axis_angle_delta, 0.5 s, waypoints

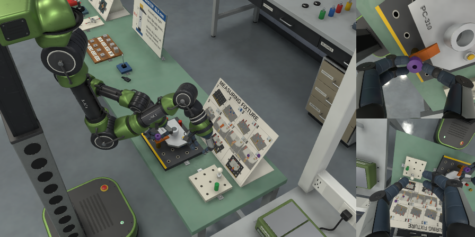R 423 -464 318, 0 0 -100, -36 93 0, 28, tips 0 -23 146, 12 22 146, -12 22 147. L 398 -162 88, 0 0 -100, 86 -52 0, 21, tips 0 19 129, 12 -19 130, -12 -19 129. Base. Camera -77 -1159 1367, 35 60 -72, 86 -50 0

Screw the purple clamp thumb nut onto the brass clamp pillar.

right position: 0.0 0.0 0.0; gripper: 2.8; thumb: 0.0 0.0 0.0; index: 0.0 0.0 0.0; middle: 0.0 0.0 0.0
left position: -0.1 0.2 -0.1; rotation: 0.00 0.00 1.00 57.3; gripper: 3.0; thumb: 0.0 0.5 0.0; index: 0.0 -0.4 0.0; middle: 0.0 -0.3 0.0
base: 0.0 0.0 0.0
